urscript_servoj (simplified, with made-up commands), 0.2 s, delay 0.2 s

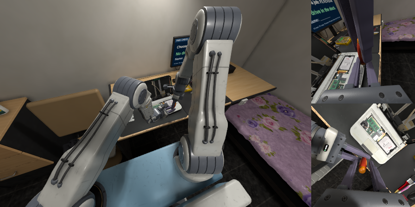R joints 21 31 123 8 22 107, 639 -311 165, 10 2 -100, 70 -72 5, 36. L joints -45 65 102 152 53 -3, 649 -318 118, 32 -85 -42, -95 -28 -16, 15. Torso joints 737. Camera 234 -27 726, 62 -23 -75, -34 -94 0
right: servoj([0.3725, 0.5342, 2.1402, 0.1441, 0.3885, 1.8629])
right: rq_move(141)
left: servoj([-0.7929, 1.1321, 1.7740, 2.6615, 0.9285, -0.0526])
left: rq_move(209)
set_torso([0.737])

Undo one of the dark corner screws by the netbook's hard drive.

right: servoj([0.4020, 0.5227, 2.1752, 0.2979, 0.3375, 1.6539])
left: rq_move(255)
